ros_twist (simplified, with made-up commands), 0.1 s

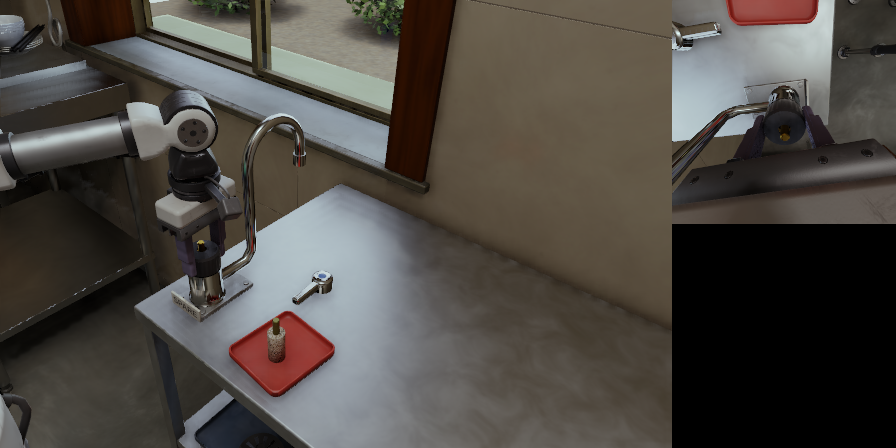R 607 254 86, 0 1 -100, -98 -22 0, 50. Base. Camera 306 -305 584, 60 56 -57, 71 -70 5

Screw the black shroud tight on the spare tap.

twist: {linear: {x: -0.001, y: 0.003, z: -0.006}, angular: {x: -0.05, y: 0.01, z: -2.01}}
gripper: {position: 0.040}
cmd_vel: {linear: {x: 0.000, y: 0.000}, angular: {z: 0.00}}
